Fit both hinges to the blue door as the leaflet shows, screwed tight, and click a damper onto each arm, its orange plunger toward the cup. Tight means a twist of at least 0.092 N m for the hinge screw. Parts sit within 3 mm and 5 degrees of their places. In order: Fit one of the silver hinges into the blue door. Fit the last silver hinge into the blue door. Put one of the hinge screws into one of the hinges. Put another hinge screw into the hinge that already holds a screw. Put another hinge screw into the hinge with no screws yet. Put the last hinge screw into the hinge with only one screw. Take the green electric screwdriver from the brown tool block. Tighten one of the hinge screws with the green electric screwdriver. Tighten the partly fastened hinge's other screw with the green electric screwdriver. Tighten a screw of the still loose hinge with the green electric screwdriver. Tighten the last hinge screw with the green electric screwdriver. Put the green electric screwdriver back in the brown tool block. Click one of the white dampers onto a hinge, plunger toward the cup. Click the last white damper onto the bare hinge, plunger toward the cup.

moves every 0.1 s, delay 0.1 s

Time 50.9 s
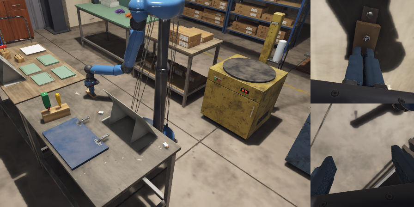C536 R453764862500600500500500400094e474715785 L379785675500600500428500430008e457714665

L500481500
L500472500
L501467500
L501472500
L500481500
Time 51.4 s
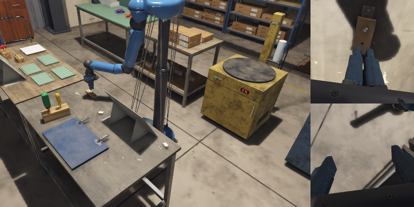C536 R452764862500600500500500400094e474715785 L379772675500600500428500430008e458714665

L500490500
hold
hold
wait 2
B498502500
B493506498
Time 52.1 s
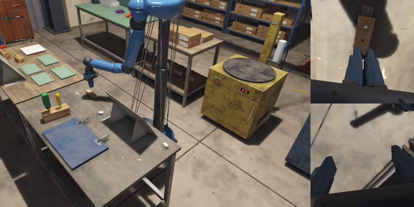C536 R452764862500600500500500400094e474715785 L379769675500600500428500430008e458714665

B485513496
B477520495
B471526494
B466531492
B463534491
